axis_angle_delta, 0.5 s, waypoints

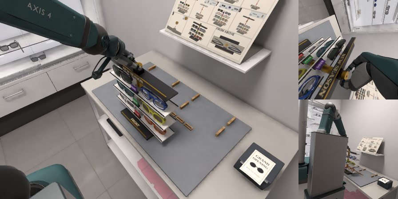R 254 -474 340, -30 -62 -72, 94 -33 -11, 15, tips 15 25 124, 15 67 125, 7 43 74. Base. Camera -196 -159 712, 54 -44 -71, -66 -75 -3

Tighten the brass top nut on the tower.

position: 0.0 -0.4 0.2; rotation: 0.46 -0.51 -0.73 51.7; gripper: 0.0; thumb: 0.1 1.3 -0.3; index: 0.1 -1.2 -0.4; middle: 0.0 0.0 -0.5
base: 0.0 0.0 0.0
